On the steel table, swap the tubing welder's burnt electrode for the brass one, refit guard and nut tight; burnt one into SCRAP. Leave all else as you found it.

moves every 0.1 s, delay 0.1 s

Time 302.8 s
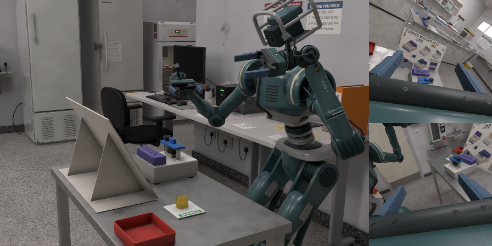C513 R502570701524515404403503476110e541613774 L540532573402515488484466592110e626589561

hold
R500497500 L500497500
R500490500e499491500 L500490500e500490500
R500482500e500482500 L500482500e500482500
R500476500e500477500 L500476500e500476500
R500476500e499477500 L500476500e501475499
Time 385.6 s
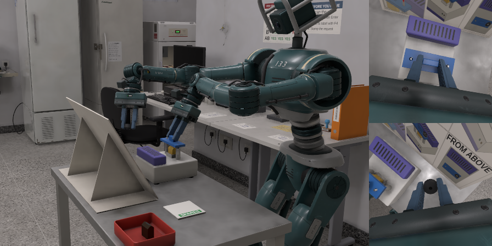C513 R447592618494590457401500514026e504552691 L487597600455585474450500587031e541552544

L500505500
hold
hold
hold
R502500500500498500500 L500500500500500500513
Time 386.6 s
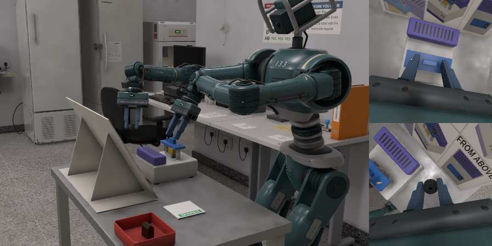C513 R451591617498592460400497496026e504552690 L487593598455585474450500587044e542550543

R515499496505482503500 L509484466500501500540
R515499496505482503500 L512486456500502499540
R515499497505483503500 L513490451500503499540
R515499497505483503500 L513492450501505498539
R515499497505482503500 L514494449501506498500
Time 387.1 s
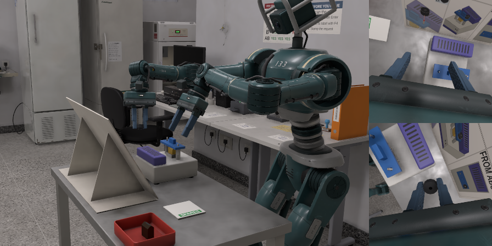C513 R458591615503595468406492467026e504550689 L493587578455586476453500589084e552547528

R515499497504482503500 L514495449501505498500
R515499497504483503500 L513496454500504499500e541495470
R515499497505483503500 L510497461500503499500
R514499497505482503500 L507498471500502499500
R514499497505482503500 L505499480
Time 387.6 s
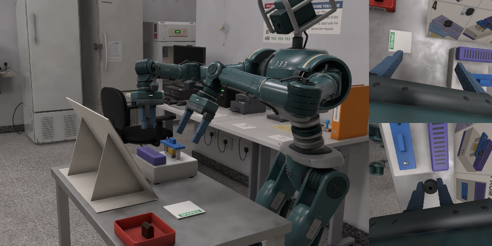C513 R466590613506597478422491438026e504549687 L499584554455587481461500592110e573546510

R514499497505483503500 L503500490
R513499498505483503500
R512500498505482503500 L500500500
R511500498505482503500
R511500498504483504500
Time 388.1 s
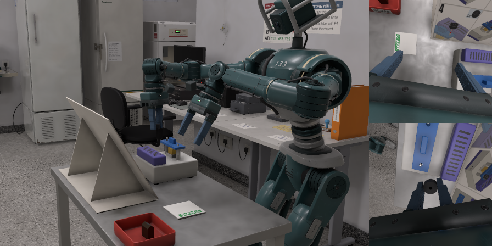C513 R474590612506599490450494413026e504546683 L500584550455588481461500592110e578546508

R510500498504483504500
R509500499505483503500
R508500499505484503500
R510502497504487502500
R512504497502491501500
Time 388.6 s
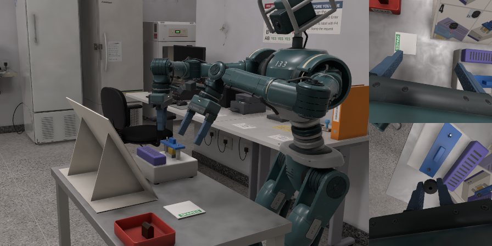C513 R478590611501600498476499403026e504545681 L500584550456588481461500592110e578546508

R510508497501495501500
R507512498
R504509499
hold
R500500500
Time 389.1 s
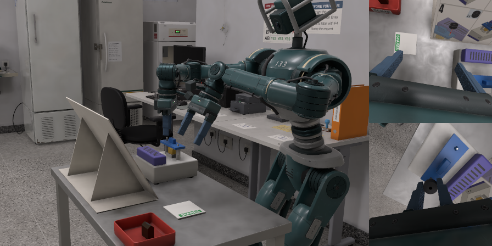C513 R482594610500600500482500402026e504547680 L500584551455588481461500592110e578546508

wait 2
R500502500
R499504500
R499505500
R500505500
R500505500
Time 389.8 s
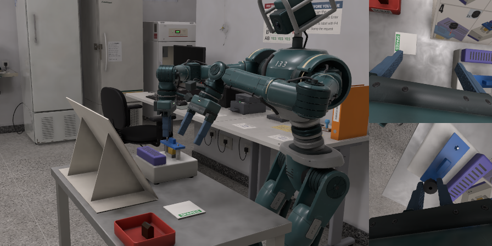C513 R482596610500600500482500402026e504548680 L500584551456588481461500592110e578546508

R500505500
R500505500
R500507501
R500505500
R500504500
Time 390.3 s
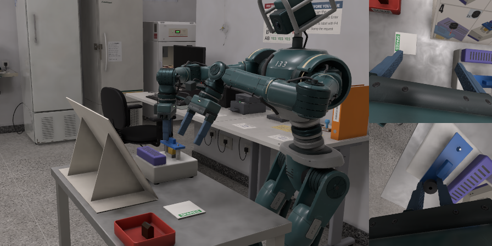C513 R482599610500600500482500402026e504549680 L500584550456588481461500592110e578546508

hold
hold
R499502500500523500500
R499502500500546500500
R499502500500556500500
R499502501500557501500
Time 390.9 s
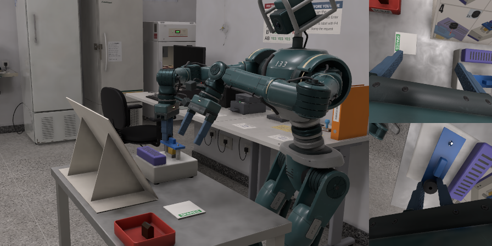C513 R482599610501600500452500412026e504549680 L501584551455588481461500592110e578546508

R499502501500557501500
R499502501500557501500
R499502501500558501500
R499502501500554501500
R500501501500537501500
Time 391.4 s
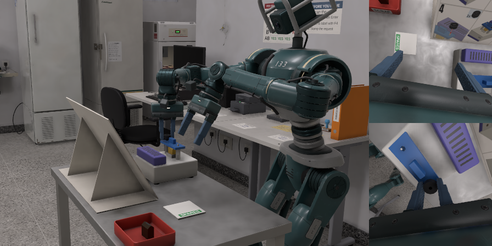C513 R482599610501600500400501507026e505551680 L500584550455588481461500592110e578546508

R500500501500515501510
R500500501500484501507
R500499500500458501500
R500499499500446500500
R500500500500444499500
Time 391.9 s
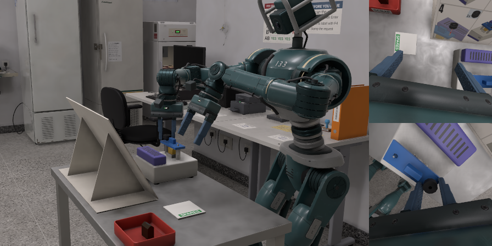C513 R482599610500600500400500500033e505550681 L500584551456588481461500592110e578546508

R500500500500443500500
R499500500500443500500
R500500500501444500500
R500500500501447500486
R500500500500464500500
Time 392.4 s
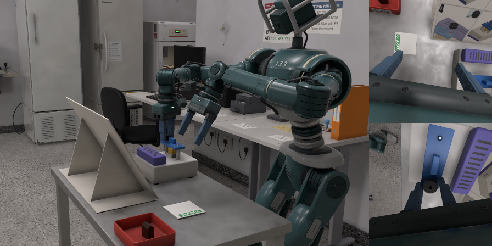C513 R482599610500600500458500409033e504549681 L500584550455588481461500592110e578546508

R500500500500487500500
R500500500500518500500
R500500500500543500500
R500500500499555500492
R500500500499557500500
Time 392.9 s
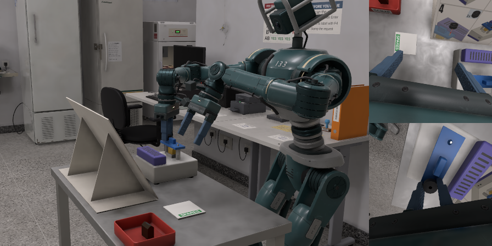C513 R482599610500600500450500413026e504549680 L500584551455588481461500592110e578546508

R500500500500556500500e501507500
R500500500499556501500
R500500499499557501500
R500500499500553501500
R499500499500536501500
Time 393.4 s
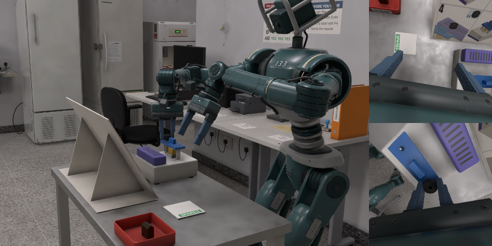C513 R482599610500600500400501509026e505551680 L500584551456588481461500592110e578546508

R499500500500513501510
R499500500500483501507
R500500500500457500500
R500500500500445500500
R500500500500443500500
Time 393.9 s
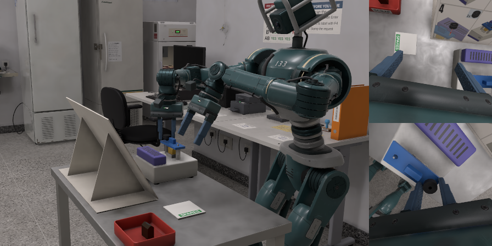C513 R482599610500600500400500501033e505551680 L500584550456588481461500592110e578546508

R500500500501444500500
R500500500501444500500
R500500500500443499500
R500500500500447499486
R500500500500464500500
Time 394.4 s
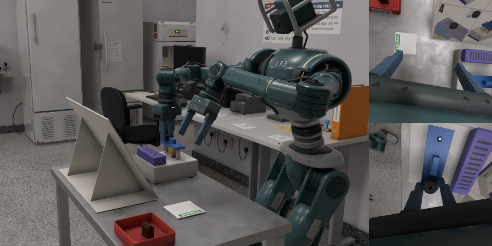C513 R482599610501600500458500409033e504549680 L500584550455588481461500592110e578546508

R500500500500487500500
R500500500500518500500
R500500500500543500500
R500500500500555500492
R500500500500557501500
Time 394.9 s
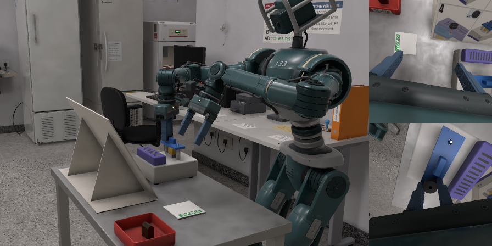C513 R482599610501600500451500413026e504549680 L500584551455588481461500592110e578546508

R500500500500556501500
R500500499500556501500
R500500499499557501500
R500500499499553501500
R499500499500536501500
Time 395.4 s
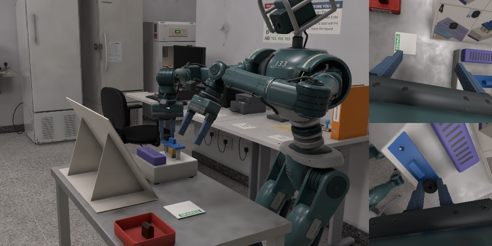C513 R482599610501600500400501499026e505550680 L500584551455588481461500592110e578546508

R499499499500517501500
R499499499500506501500
hold
hold
R500500500500500500500
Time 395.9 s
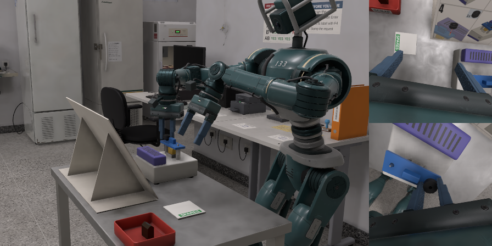C513 R482599610501600500406501534026e505551680 L500584551455588481461500592110e578546508

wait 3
R499500499500476501510
R499500499500452501507
R500499500500443500500
R500500501500444499500
R500500500500444499500
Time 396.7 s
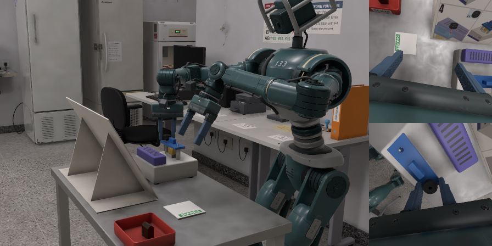C513 R482599610500600500405500470033e504549681 L500584550456588481461500592110e578546508

R500500500500443500500
R500500500500443500500
R500500500501447500486
R500500500501464500500
R500500500500487500500
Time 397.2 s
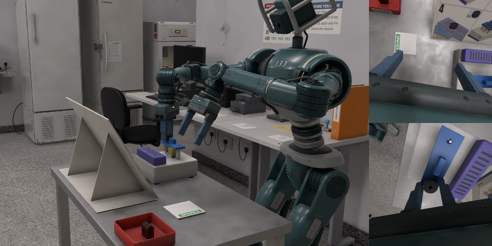C513 R482599610500600500466500406028e504548681 L500584551456588481461500592110e578546508

R500500500500518500500
R500500500500543500500
R500500500499554500492
R500500500499556500500
R500500500500557501500
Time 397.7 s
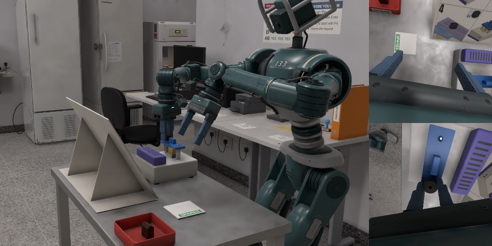C513 R482599610501600500427500432026e504549681 L500584550456588481461500592110e578546508

R500500500500557501500
R500500499499557501500
R499500499499553501500
R499500499499536501500
R499500499500513501510
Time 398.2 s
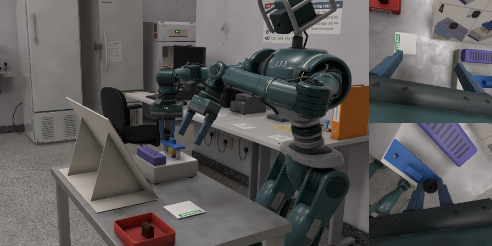C513 R482599610501600500402501518026e505550680 L500584551455588481461500592110e578546508

R499500500500482501507
R499500500500457501500
R500500500500446500500
R500500500500443500500
R500500500500443500500
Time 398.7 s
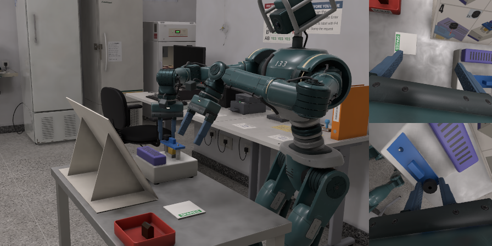C513 R482599610500600500405500470033e504549680 L500584551455588481461500592110e578546508

R500500500500443500500
R500500500500444499500
R500500500501447499486
R500500500501464500500
R500500500500487500500
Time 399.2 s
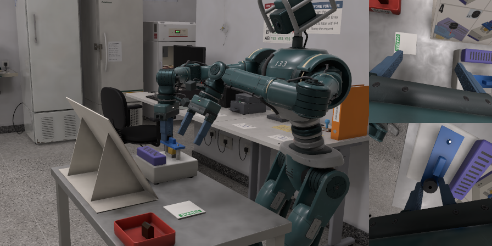C513 R482599610501600500473500404027e504548680 L500584551456588481461500592110e578546508

R500500500500518500500
R500500500500543500500
R500500500500555501492
R500500500500557501500e501506502
R500500500499556501500
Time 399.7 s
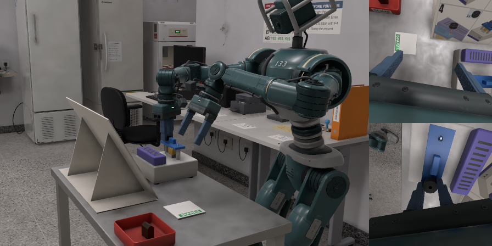C513 R482599610501600500433500425026e504548680 L500584551456588481461500592110e578546508

R500500499499557501500
R500500499499557501500
R500500499499553501500
R499499499500536501500
R499499499500513501510
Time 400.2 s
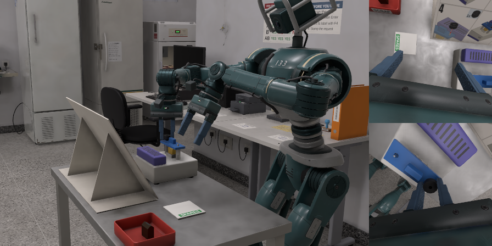C513 R482599610501600500403501524026e505551680 L500584551456588481461500592110e578545508

R499499499500482501507
R500500500500457501500
R500500500500446500500
R500500501500444500500
R500500500500443500500
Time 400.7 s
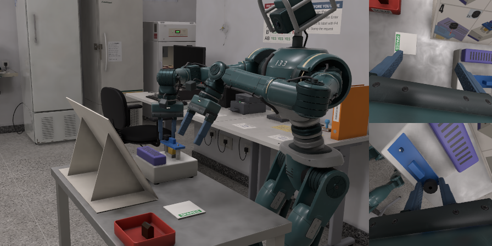C513 R482599610500600499405500470033e504549681 L500584551456588481461500592110e578545508

R500501500501443500500
R500500500501443500500
R500500500500447499486
R500500500500464499500
R500500500500487500500
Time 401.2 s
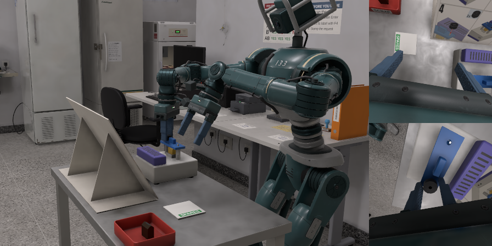C513 R482599610501600500473500404027e504548681 L500584550455588481461500592110e578545508

R500500500500518500500
R500500500500543500500
R500500500500554501492
R500500500500556501500
R500500500500557500500
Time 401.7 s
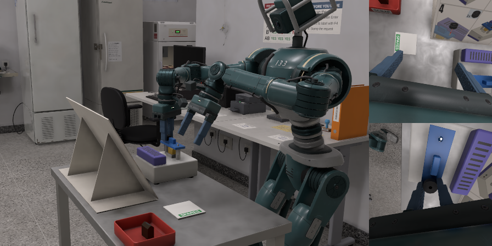C513 R482599610500600500434500425026e504549681 L500584551456588481461500592110e578545508

R500500500500557501500
R499500500500557501500
R499500500500554501500
R499500500500536501500
R499500500500517501500
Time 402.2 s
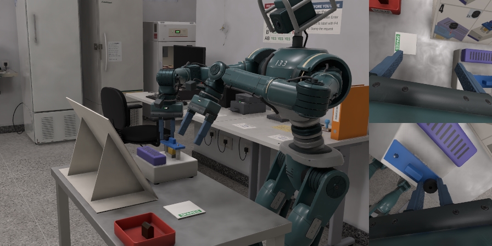C513 R482599610500600500402501518026e505550680 L500584551455588481461500592110e578545508

hold
hold
hold
R499500500500477501510
R499500500500454500507
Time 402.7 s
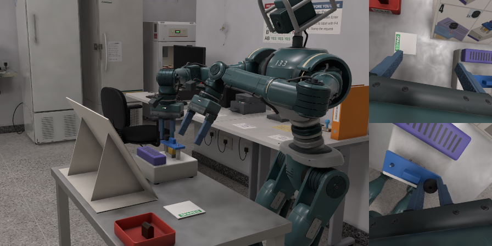C513 R482599610500600500404501529027e505550681 L500584551455588481461500592110e578545508

R500500500500444500500
R501500500500443500500
R501500500500443500500
R500500500500443500500
R500500500501443500500
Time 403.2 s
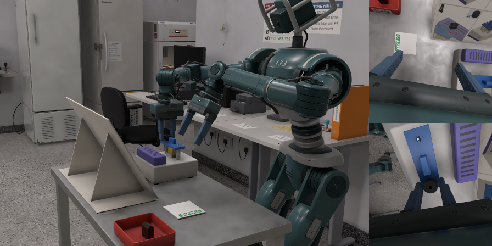C513 R482599610500600500419500442033e504549681 L500584551455588481461500592110e578545508

R500500500501447500486
R500500500500465499500
R500500500500487500500
R500500500500518500500
R500500500500543500500e500504499
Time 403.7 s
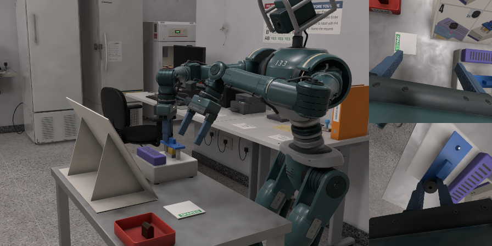C513 R482599610500600500475500403027e504548681 L500584550456588481461500592110e578545508

R500500500500555500492
R500500500500557501500
R500500500499556501500
R500499500499557501500
R499499500499557501500
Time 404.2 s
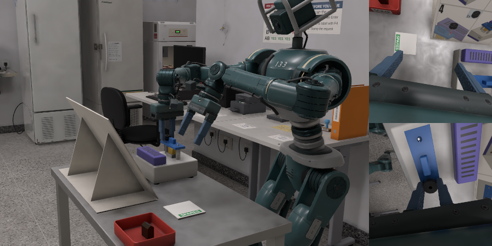C513 R482599610501600500409500458026e504549681 L500584550455588481461500592110e578546508

R499499500499553501500
R499499500500536501500
R499499500500513501510
R499499500500482501507
R500500500500457500500
